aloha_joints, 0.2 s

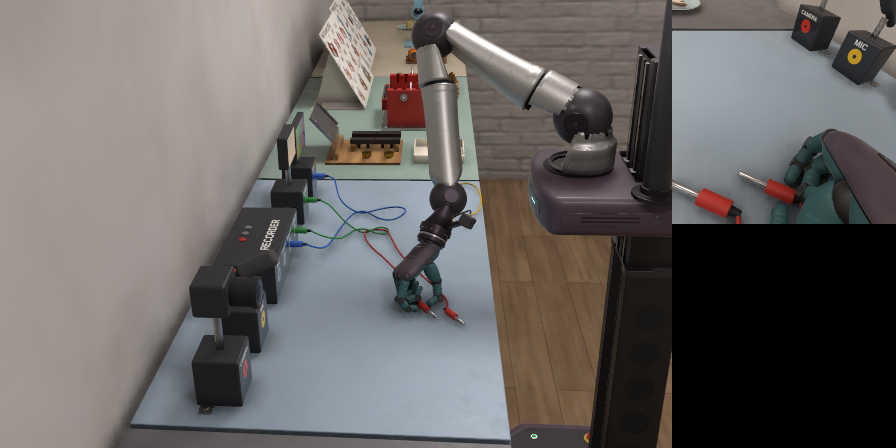R joints 22 66 35 127 -15 -26 -24, 375 201 -4, -19 29 -94, 84 55 0, 11, tips 18 28 106, 17 66 108, 7 43 74, -10 40 66, -21 39 59. Torso joints 803. Base. Camera 358 1635 864, 12 -90 -42, -99 -11 -4
[0.388, 1.156, 0.616, 2.213, -0.255, -0.457, -0.412, 0.12, 0.018, 0.028, 0.106, 0.017, 0.066, 0.108, 0.007, 0.043, 0.074, -0.010, 0.040, 0.066, -0.021, 0.039, 0.059, 0.803, 0.000, 0.000, 0.000]

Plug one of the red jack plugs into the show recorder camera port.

[0.383, 1.161, 0.614, 2.211, -0.254, -0.461, -0.413, 0.05, 0.018, 0.032, 0.106, 0.018, 0.061, 0.108, 0.007, 0.043, 0.074, -0.010, 0.040, 0.066, -0.021, 0.039, 0.059, 0.802, 0.000, 0.000, 0.000]
